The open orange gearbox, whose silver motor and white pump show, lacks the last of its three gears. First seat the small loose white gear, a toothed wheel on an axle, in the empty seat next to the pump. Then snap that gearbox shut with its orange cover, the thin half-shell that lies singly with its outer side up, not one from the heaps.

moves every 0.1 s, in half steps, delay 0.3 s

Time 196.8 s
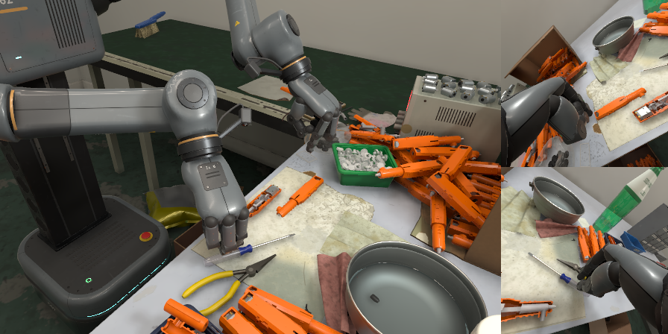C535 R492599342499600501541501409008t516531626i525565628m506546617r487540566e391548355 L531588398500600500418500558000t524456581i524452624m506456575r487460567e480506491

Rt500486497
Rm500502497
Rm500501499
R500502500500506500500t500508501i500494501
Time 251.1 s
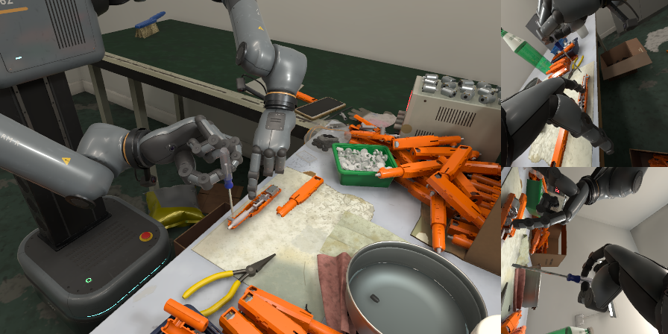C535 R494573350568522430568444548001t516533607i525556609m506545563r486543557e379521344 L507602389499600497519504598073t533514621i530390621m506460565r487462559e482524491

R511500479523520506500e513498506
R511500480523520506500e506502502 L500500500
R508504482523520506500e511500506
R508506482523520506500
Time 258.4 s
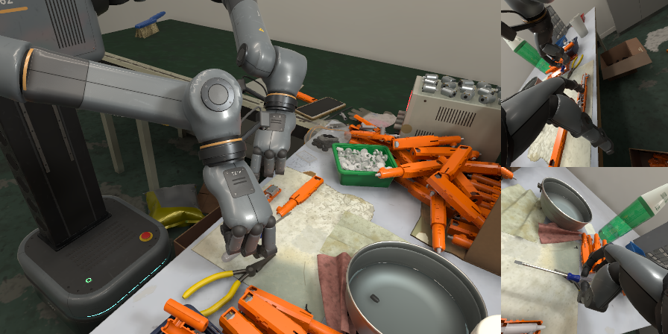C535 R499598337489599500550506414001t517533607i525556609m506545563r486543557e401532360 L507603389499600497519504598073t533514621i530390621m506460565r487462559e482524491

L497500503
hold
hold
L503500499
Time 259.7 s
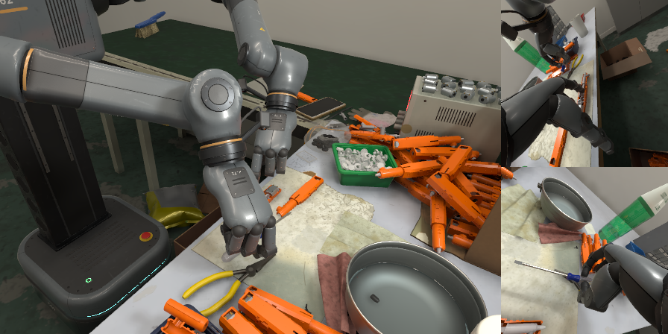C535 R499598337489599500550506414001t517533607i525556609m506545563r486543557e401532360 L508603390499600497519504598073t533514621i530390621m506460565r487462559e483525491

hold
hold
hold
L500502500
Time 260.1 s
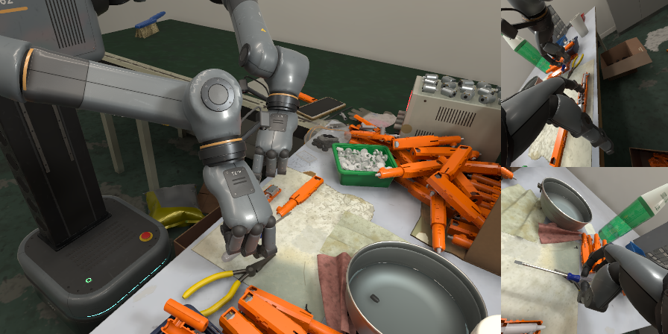C535 R499598337489599500550506414001t517533607i525556609m506545563r486543557e401532360 L509603389499600497519504598073t533514621i530390621m506460565r487462559e482525491

L499504502
L498504499
L496502499
L496502499
L496502501
hold
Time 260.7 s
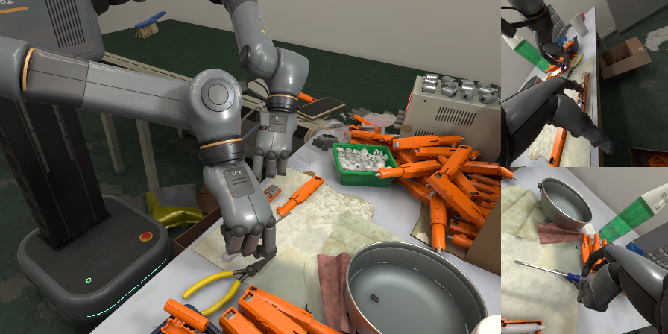C535 R499598337489599500550506414001t517533607i525556609m506545563r486543557e401532360 L509604389499600496519504598073t533514621i530390621m506460565r487462559e482526491

L499502504
hold
hold
L501500503
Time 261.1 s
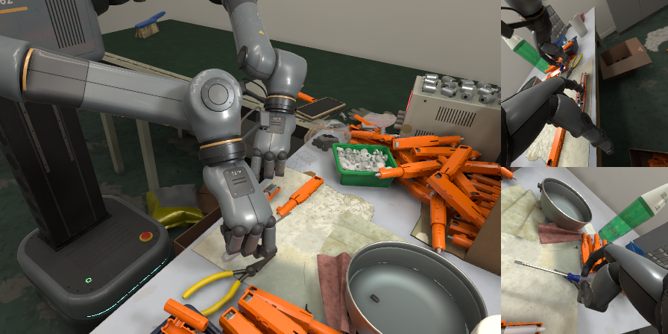C535 R499598337489599500550506414001t517533607i525556609m506545563r486543557e401532360 L508604389499600496519504598073t533514621i530390621m506460565r487462559e483525491

L503500503
L504502501
L504502499
L504500499
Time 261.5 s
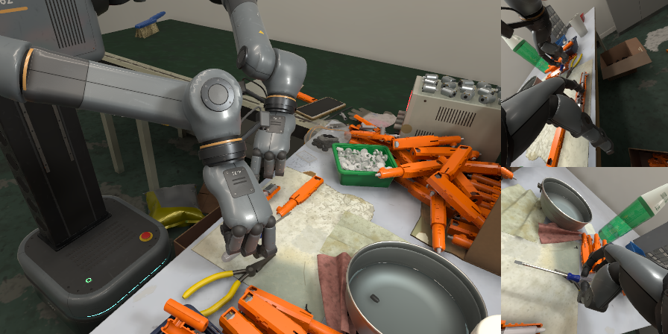C535 R499598337489599500550506414001t517533607i525556609m506545563r486543557e401532360 L508604390499600496519504598073t533514621i530389621m506460565r487462559e483525492

hold
hold
hold
L501500498
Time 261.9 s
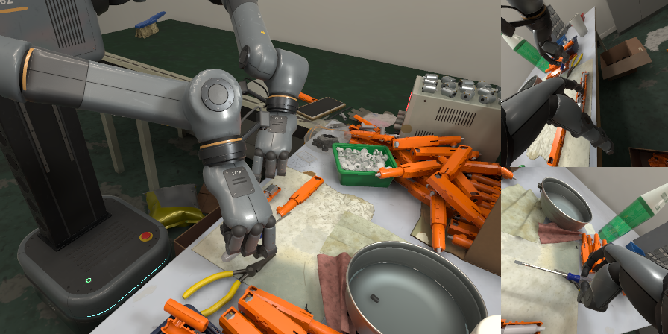C535 R499598337489599500550506414001t517533607i525556609m506545563r486543557e401532360 L509604390499600496519504598073t533514621i530389620m506460565r487462559e483526491

hold
hold
L500498500
Le499492497
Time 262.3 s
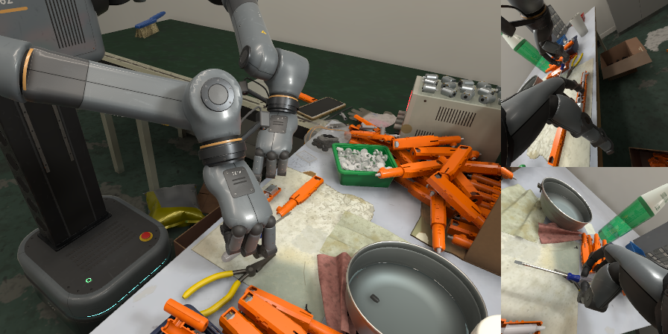C535 R499598337489599500550506414001t517533607i525556609m506545563r486543557e401532360 L509604390499600496519504598073t533514621i530389620m506460565r487462559e483526491

Re502494501
L500498500
hold
L498498499
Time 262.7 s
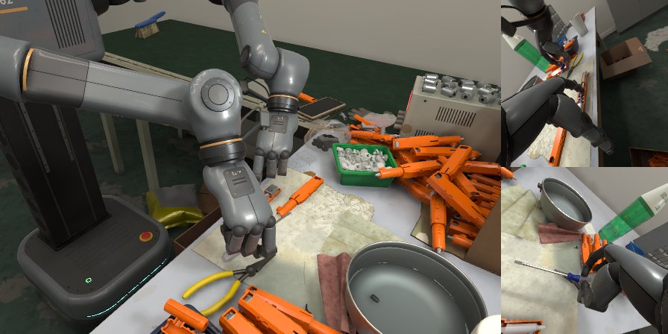C535 R499598337489599500550506414001t517533607i525556609m506545563r486543557e401531360 L509604390499600496519504598073t533514621i530389620m506460565r487462559e482525491

L498496499
Rt501505499i500493495
L499498502
L497498501
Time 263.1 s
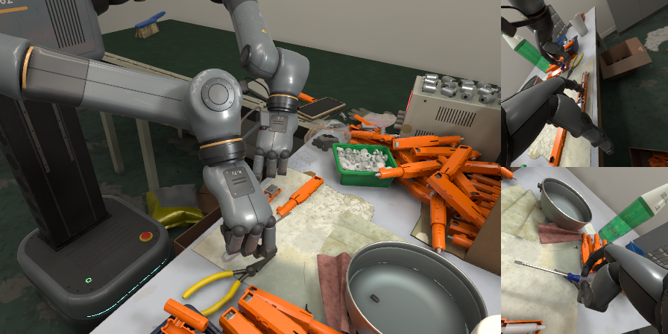C535 R499598337489599500550506414001t517533607i525556609m506545563r486543557e401531360 L509603390499600496519504598073t533514621i530390621m506460565r487462559e482524491

L495498503
L495498503
L495498503
L495500503
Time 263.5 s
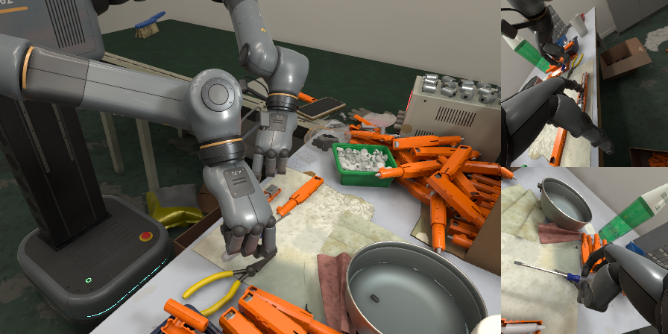C535 R499598337489599500550506414002t517533608i525556608m506545563r486543557e401531360 L508603390499600496519504598073t533514621i530390621m506460565r487462559e482524491

L495500503
hold
hold
hold
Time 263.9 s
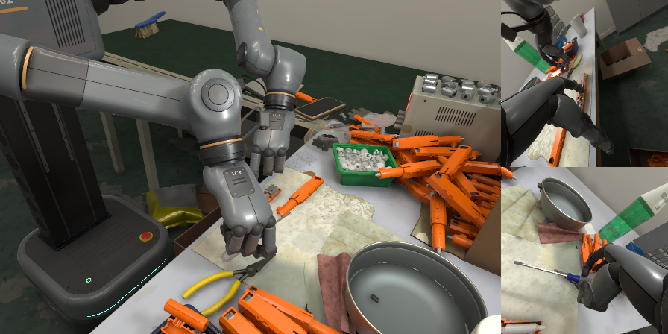C535 R499598337489599500550506414002t517533608i525556608m506545563r486543557e401531360 L507603391499600497519504598073t533514621i530390621m506460565r487462559e483523492

L503482505
L509466511
L515460511496498499500
L520460509490494499500
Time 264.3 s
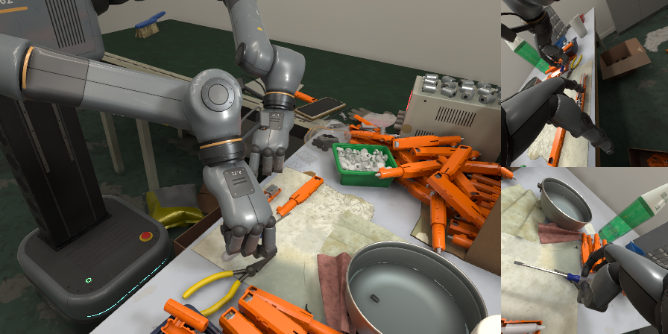C535 R499598337489599501550506414002t517533608i525556608m506545563r486543557e401531360 L507601391499600497519503598073t533514621i530390621m506460565r487462559e483523493

L530462506481488500500
L534466505475484500500
L537468504473482499500
L537468502471482499500e497498535
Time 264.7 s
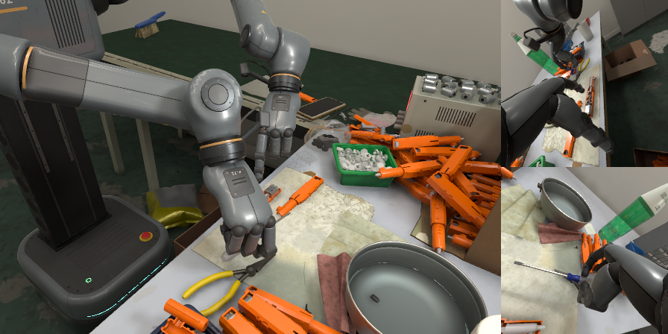C535 R499598337489599501550506414002t517533608i525556608m506545563r486543557e401531360 L512593393500599489514511598073t533514621i530390621m506460565r487462559e483521499

L536468500471482499500e499504527
L534472499473482499500e497508528
Rt501506497 L529478495473482499500
R497500501 L527484490471482499500
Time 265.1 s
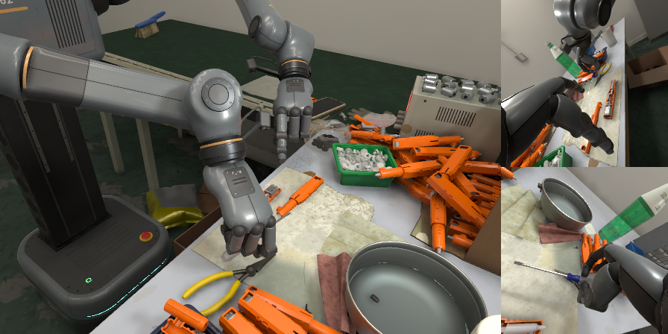C535 R499598337489599500550506414002t517533608i525556608m506545563r486543557e401531360 L520585392504595468501532595073t533514621i530390621m506460565r487462559e482521507

R487500513499506504500 L520496486471482499500
R478498522499512508500 L517502482473482497500
R474496527499514508500 L513504481473482497500
R471496528499514508500 L511504480471482499500
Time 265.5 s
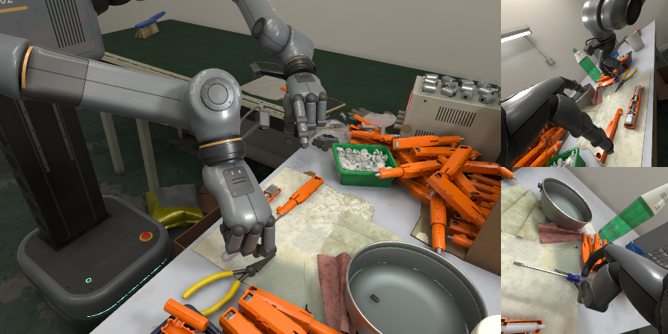C535 R498598337489599500549506413001t516533607i525556608m506545563r486543557e401531360 L526581390509587452490549586073t533514621i530390621m506460565r487462559e482523510

R471496528499514510500 L513504479471482499500
R473496529499514510500 L515504480471482499500
R475496530499514510500 L513504479471482499500
R474498527499514510500e504490506 L513506479473482497500e494556487
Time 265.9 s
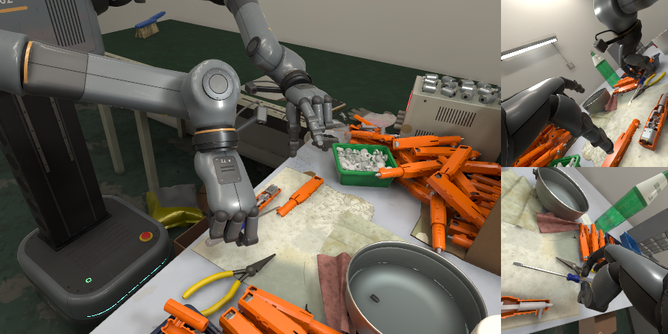C535 R491597344482598501538508408001t516533607i525556608m506545563r486543557e400529359 L530582385519573435478568570073t533514621i530390621m506460565r487462559e482532509

R473498529499514510500 L511504479473482497500e491558484
R472496526499514510500 L510506482473482499500e493548477
R473496529499514510500 L508502490484490499500e494530485
R472496526499514510500 L501502496494496498500e497512495
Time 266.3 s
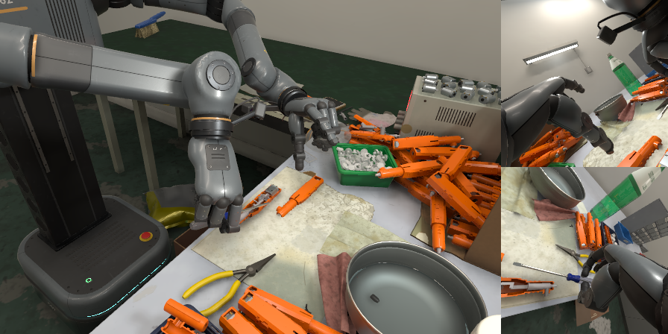C535 R485596350475597502527509404001t516533607i525556608m506545563r486543557e401527360 L533582380530558424471581550073t533514621i530390621m506460565r487462559e481544506

R473496529499512508500 L500498500
R475498525499512508500
R485498514500508506500
hold
